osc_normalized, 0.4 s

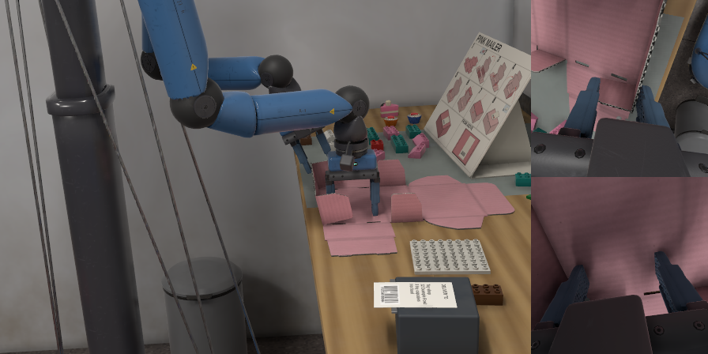R 423 -75 15, 0 0 -100, 100 -4 0, 78. L 367 71 75, 38 -1 -93, -92 4 -38, 44. Base. Camera 244 -1560 611, 0 95 -33, 100 -2 -6

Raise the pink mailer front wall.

[0.000, 0.000, 0.000, 0.000, 0.000, 0.000, -0.66, 0.015, -0.184, -0.029, -0.183, 0.168, -0.011, 0.91, 0.000, 0.000, 0.000]
